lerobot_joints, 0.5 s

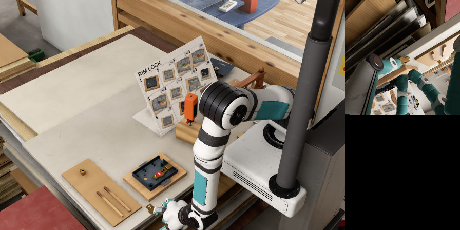R joints -85 54 125 87 -47 -2, 276 354 40, 73 -2 -68, 68 -1 73, 19, tips 0 -18 147, 113 -37 129, 10 15 146, -11 14 147, -113 -37 129. Torso joints 885. Base. Camera -429 1007 1303, 54 -54 -64, -71 -71 0
{"j1.pos": -84.7, "j2.pos": 53.8, "j3.pos": 124.9, "j4.pos": 87.0, "j5.pos": -46.9, "j6.pos": -1.6, "grip.pos": 12, "thumb_x.pos": 0.0, "thumb_y.pos": -17.7, "thumb_z.pos": 146.8, "index_x.pos": 112.8, "index_y.pos": -36.9, "index_z.pos": 129.2, "middle_x.pos": 10.4, "middle_y.pos": 14.5, "middle_z.pos": 146.4, "ring_x.pos": -10.5, "ring_y.pos": 14.1, "ring_z.pos": 147.0, "little_x.pos": -113.0, "little_y.pos": -36.7, "little_z.pos": 128.9, "t1.pos": 884.7, "forward.pos": 0.0, "left.pos": 0.0, "turn_left.pos": 0.0}

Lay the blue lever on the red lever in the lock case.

{"j1.pos": -90.1, "j2.pos": 68.1, "j3.pos": 116.9, "j4.pos": 89.0, "j5.pos": -61.8, "j6.pos": 5.1, "grip.pos": 13, "thumb_x.pos": 0.0, "thumb_y.pos": -17.8, "thumb_z.pos": 146.8, "index_x.pos": 112.4, "index_y.pos": -36.9, "index_z.pos": 129.4, "middle_x.pos": 11.0, "middle_y.pos": 14.9, "middle_z.pos": 146.6, "ring_x.pos": -10.8, "ring_y.pos": 14.7, "ring_z.pos": 147.7, "little_x.pos": -113.3, "little_y.pos": -36.3, "little_z.pos": 128.6, "t1.pos": 884.9, "forward.pos": -0.1, "left.pos": -0.2, "turn_left.pos": 0.0}
